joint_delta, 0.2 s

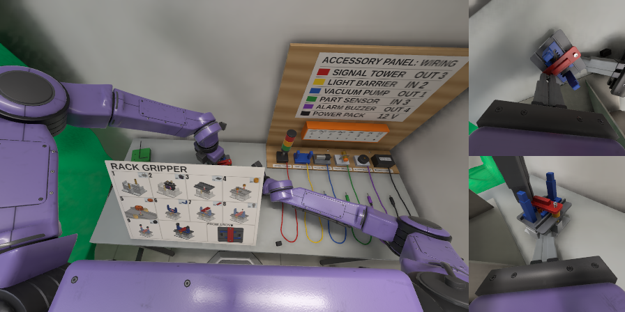R joints 33 44 103 107 -161 -14 -147, 453 15 871, 47 77 -42, 85 -52 0, 0. L joints 111 21 46 101 90 61 12, 468 94 925, 0 0 -100, -62 -78 0, 5. Torso joints 836. Base. Head 1 58. Camera 118 2 1538, 54 1 -84, 3 -100 0

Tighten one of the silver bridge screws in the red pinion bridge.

R504500495498505496501501 L502498495489511499115495 T499 B500500500
